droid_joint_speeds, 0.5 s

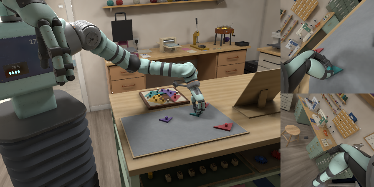R joints 122 48 -92 95 -116 87 -131, 503 -43 442, -1 0 -100, 100 0 -1, 81, tips 13 -10 103, 18 89 104, 3 90 105. L joints -13 52 26 69 105 -74 -40, 288 634 29, 0 0 -100, -96 26 0, 7, tips 13 -29 104, 20 -49 105, 5 -48 105. Torso joints 367. Base. Camera 829 -135 522, -73 57 -39, 64 77 -6

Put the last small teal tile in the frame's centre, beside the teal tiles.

[0.00, 0.00, 0.00, 0.00, 0.00, 0.00, 0.00, 0.00, 0.000, 0.000, 0.000, 0.000, 0.000, 0.000, 0.000, 0.000, 0.000, 0.00, 0.00, 0.00, 0.00, 0.00, 0.00, 0.00, 1.00, 0.000, -0.009, -0.003, 0.000, 0.000, -0.001, 0.001, 0.002, -0.001, 0.000, 0.000, 0.000, 0.000]
